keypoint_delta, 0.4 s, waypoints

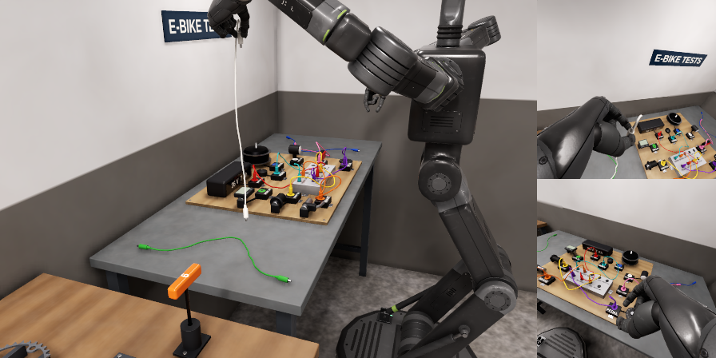R 422 336 1685, -14 89 -43, -95 0 32, 11, tips 15 29 125, 15 65 126, 6 44 74, -10 41 66, -21 39 60. L -70 18 1027, 26 71 66, 93 0 -37, 1, tips 16 -36 124, 17 -58 126, 7 -45 63, -10 -43 56, -22 -42 51. Base. Camera 1421, -1 35 94, 100 2 0

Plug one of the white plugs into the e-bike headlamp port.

R501500500504500499495500501t500500500i500501500m500500499r500500500l501499499 L532461547494505497502505493t500493498i500509497m500500501r500500500l500500500 B501499500
